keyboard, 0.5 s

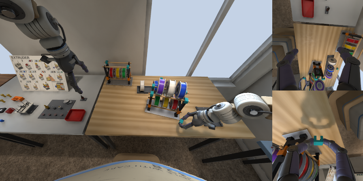R 285 548 235, -34 91 23, -57 0 -82, 19, tips 0 -16 145, 0 20 146. L -255 291 331, 1 99 17, -9 -17 98, 115, tips 0 66 146, 0 -65 146. Base. Camera 1398, 0 74 67, 100 0 0

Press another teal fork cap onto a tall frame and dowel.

R> d67 r91 w71 e3 j1 x15
